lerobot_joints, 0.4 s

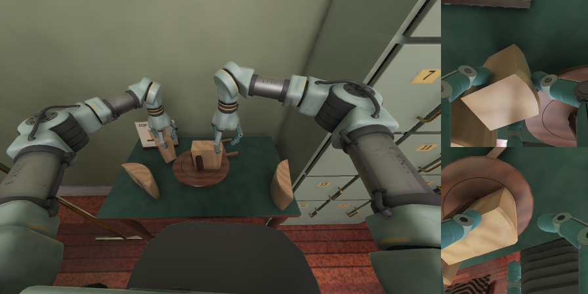R joints 97 11 -91 82 -116 106 -1, 528 11 217, 0 6 -100, -79 -61 -4, 73, tips 0 -49 146, 33 19 146, -41 23 147. L joints 87 35 -89 67 -126 107 -50, 613 283 141, 0 0 -100, 67 -74 0, 54, tips 0 29 145, 33 -18 147, -33 -19 146. Torso joints 360. Base. Camera 109 6 616, 70 3 -71, 4 -100 0
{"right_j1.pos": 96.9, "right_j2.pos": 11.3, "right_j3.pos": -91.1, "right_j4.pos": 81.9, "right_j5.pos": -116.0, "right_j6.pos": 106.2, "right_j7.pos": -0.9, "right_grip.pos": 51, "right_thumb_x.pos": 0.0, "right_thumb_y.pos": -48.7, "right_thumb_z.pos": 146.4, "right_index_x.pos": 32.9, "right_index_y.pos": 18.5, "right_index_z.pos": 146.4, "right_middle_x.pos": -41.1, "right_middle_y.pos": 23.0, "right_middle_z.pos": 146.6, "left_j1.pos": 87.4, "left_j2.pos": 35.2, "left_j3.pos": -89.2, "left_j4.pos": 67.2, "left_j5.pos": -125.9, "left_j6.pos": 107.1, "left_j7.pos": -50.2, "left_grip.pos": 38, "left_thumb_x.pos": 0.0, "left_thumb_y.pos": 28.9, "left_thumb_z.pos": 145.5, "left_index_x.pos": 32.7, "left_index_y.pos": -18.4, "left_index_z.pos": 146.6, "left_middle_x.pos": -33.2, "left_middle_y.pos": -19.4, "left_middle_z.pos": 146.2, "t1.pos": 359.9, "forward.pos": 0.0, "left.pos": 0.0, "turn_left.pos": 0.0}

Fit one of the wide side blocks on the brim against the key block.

{"right_j1.pos": 99.2, "right_j2.pos": 26.8, "right_j3.pos": -93.9, "right_j4.pos": 99.4, "right_j5.pos": -114.4, "right_j6.pos": 105.2, "right_j7.pos": -14.8, "right_grip.pos": 82, "right_thumb_x.pos": 0.0, "right_thumb_y.pos": -66.1, "right_thumb_z.pos": 146.6, "right_index_x.pos": 56.9, "right_index_y.pos": 32.5, "right_index_z.pos": 146.4, "right_middle_x.pos": -58.1, "right_middle_y.pos": 33.0, "right_middle_z.pos": 146.6, "left_j1.pos": 89.3, "left_j2.pos": 35.7, "left_j3.pos": -85.9, "left_j4.pos": 69.6, "left_j5.pos": -129.1, "left_j6.pos": 113.6, "left_j7.pos": -31.2, "left_grip.pos": 28, "left_thumb_x.pos": 0.0, "left_thumb_y.pos": 19.6, "left_thumb_z.pos": 141.9, "left_index_x.pos": 13.2, "left_index_y.pos": -9.7, "left_index_z.pos": 141.0, "left_middle_x.pos": -14.6, "left_middle_y.pos": -13.3, "left_middle_z.pos": 141.1, "t1.pos": 359.7, "forward.pos": 0.0, "left.pos": 0.0, "turn_left.pos": 0.0}
